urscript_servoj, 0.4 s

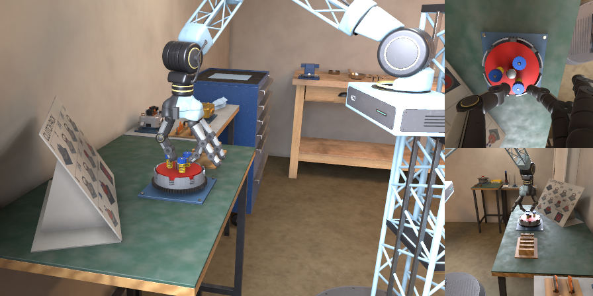R joints 36 58 55 108 117 -52 68, 693 40 967, 0 -1 -100, -96 28 0, 32, tips 0 -29 176, 30 109 169, 0 26 178, -30 110 169. Torso joints 630. Base. Camera 664 1191 1353, -7 -95 -30, -100 6 3
servoj([0.6289, 1.0059, 0.9635, 1.8861, 2.0443, -0.9015, 1.1914])
rq_move(202)
set_thumb([0.000, -0.029, 0.176])
set_index([0.030, 0.109, 0.169])
set_middle([0.000, 0.026, 0.178])
set_ring([-0.030, 0.110, 0.169])
set_torso([0.630])
set_base([0.000, 0.000, 0.0000])

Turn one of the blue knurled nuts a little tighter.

servoj([0.6812, 1.0322, 1.0474, 1.8785, 2.0128, -0.9743, 0.7477])
rq_move(201)
set_index([0.030, 0.124, 0.158])
set_ring([-0.030, 0.125, 0.157])
set_base([0.000, 0.000, 0.0003])
